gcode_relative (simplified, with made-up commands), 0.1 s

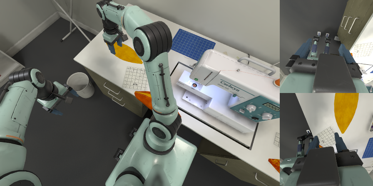R 369 -407 201, 0 0 -100, 0 -100 0, 54. L 363 -22 215, 0 0 -100, 0 -100 0, 94. Camera -14 -48 781, 20 -32 -93, -85 -53 0

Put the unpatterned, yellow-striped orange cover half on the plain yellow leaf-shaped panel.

T1 G91 G1 X-13.4 Y5.3 Z-7.9 A-0.3 B0.5 C0.0 S45.9
